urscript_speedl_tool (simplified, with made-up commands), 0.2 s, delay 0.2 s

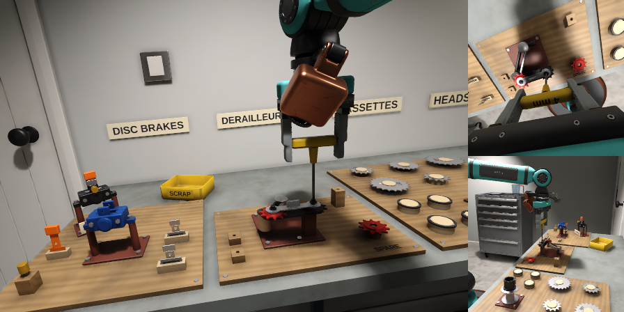R 127 116 414, 0 100 0, 100 0 -1, 75. Camera 1108, -2 26 96, 100 8 0

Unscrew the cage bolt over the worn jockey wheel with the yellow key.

speedl(in_tool([0.000, 0.000, 0.000, 0.00, 0.00, -0.02]), a=5)
rq_move(104)
